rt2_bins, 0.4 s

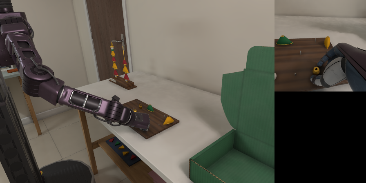R 430 -492 22, 24 52 -82, 91 -41 0, 14, tips 13 21 105, 13 59 106, 6 36 62, -8 34 55, -18 33 50. Base. Camera 110 -1112 458, 42 83 -38, 87 -48 -9

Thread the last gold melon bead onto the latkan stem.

0 128 129 129 128 128 128 255 128 135 127 129 118 127 128 128 128 128 128 128 128 128 128 128 128 128
